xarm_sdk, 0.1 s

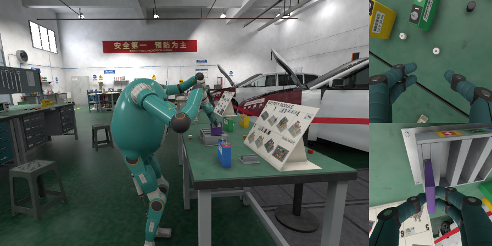R 444 -147 134, 44 23 -87, -13 97 20, 9, tips 0 -13 145, 12 13 147, -12 13 147. L 441 323 204, 32 6 -95, -83 -47 -31, 46, tips 0 32 146, 12 -31 147, -12 -31 147. Base. Camera 305 -1352 378, -4 98 -19, 100 4 -3
right.set_servo_cartesian([443.8, -146.6, 133.9, 167.2, 27.3, -178.3])
right.set_gripper_position(63)
right.move_thumb(0.0, -13.4, 145.2)
right.move_index(11.5, 13.0, 146.5)
right.move_middle(-11.5, 13.1, 146.5)
left.set_servo_cartesian([440.6, 323.5, 203.9, -162.0, -5.7, -62.5])
left.set_gripper_position(308)
left.move_thumb(0.0, 32.2, 145.5)
left.move_index(11.5, -30.6, 146.8)
left.move_middle(-11.5, -30.6, 146.8)
base.move(0.0, 0.0, 0.0)

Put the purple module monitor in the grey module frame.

right.set_servo_cartesian([442.9, -148.4, 131.9, 167.2, 27.3, -178.3])
right.set_gripper_position(0)
right.move_thumb(0.0, -4.6, 141.4)
right.move_index(11.5, 5.3, 143.8)
right.move_middle(-11.5, 5.4, 143.9)
left.set_servo_cartesian([440.6, 323.7, 204.0, -162.0, -5.7, -62.5])
left.set_gripper_position(307)
left.move_thumb(0.0, 32.6, 145.4)
left.move_index(11.5, -30.9, 146.8)
left.move_middle(-11.5, -30.9, 146.8)
